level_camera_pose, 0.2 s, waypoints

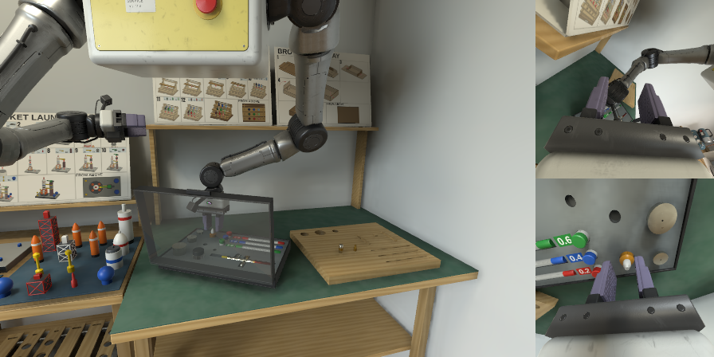R -174 353 847, -1 100 0, -97 -1 26, 30. L -387 32 848, 91 0 40, 35 -50 -79, 47. Base. Camera 422, 0 22 98, 100 -2 0
R457588462499600500403499526030 L403508462591500540535450421047 B500500500

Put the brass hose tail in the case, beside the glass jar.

R467580460500600499404500528018
